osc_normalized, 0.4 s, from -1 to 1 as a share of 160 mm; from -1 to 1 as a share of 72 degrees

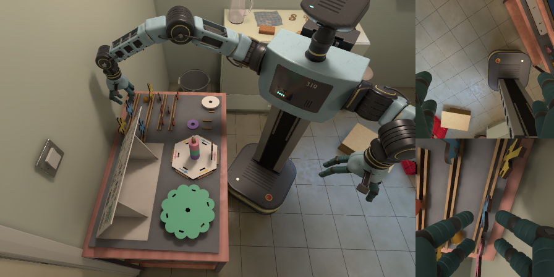R 402 -648 153, 0 0 -100, 71 -70 0, 23, tips 18 -20 130, 19 19 131, -19 19 131, -19 -19 131. L 355 252 307, 0 0 -100, 0 -100 0, 112, tips 19 66 131, 19 -66 131, -19 -66 131, -19 66 131. Base. Camera 790 59 936, -45 -30 -84, -55 83 0

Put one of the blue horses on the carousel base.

[-0.031, -0.038, -0.298, -0.001, -0.002, -0.139, 0.58, 0.000, 0.000, 0.000, 0.000, 0.000, 0.000, 0.000, 0.000, 0.000, 0.000, 0.000, 0.000, 0.000, 0.000, 0.000, 0.000, 0.000, 0.000, -1.00, 0.000, 0.000, 0.000, 0.000, 0.000, 0.000, 0.000, 0.000, 0.000, 0.000, 0.000, 0.000, 0.000, 0.000, 0.000]
